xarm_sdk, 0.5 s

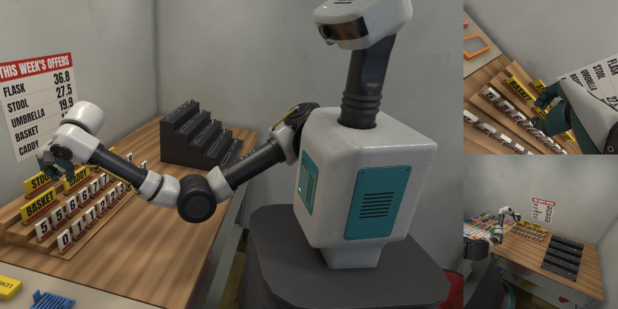R 657 -239 180, -3 -27 -96, 95 -31 6, 19, tips 15 30 124, 24 63 125, 6 64 125, -10 41 66, -21 39 60. Base. Camera 330 480 619, -15 -88 -44, -99 12 9
arm.set_servo_cartesian([656.7, -239.1, 179.9, 176.6, 15.4, 71.0])
arm.set_gripper_position(165)
arm.move_thumb(15.1, 30.0, 124.3)
arm.move_index(23.6, 63.5, 125.3)
arm.move_middle(6.5, 63.8, 125.1)
arm.move_ring(-9.7, 40.6, 66.3)
arm.move_little(-21.5, 39.0, 59.7)
base.move(0.0, 0.0, 0.0)

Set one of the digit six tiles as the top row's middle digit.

arm.set_servo_cartesian([656.4, -239.1, 173.3, 176.4, 15.3, 70.9])
arm.set_gripper_position(164)
arm.move_thumb(15.2, 29.8, 124.4)
arm.move_index(23.7, 64.0, 125.4)
arm.move_middle(6.5, 63.6, 125.5)
arm.move_ring(-9.7, 40.9, 66.3)
arm.move_little(-20.5, 39.1, 59.7)
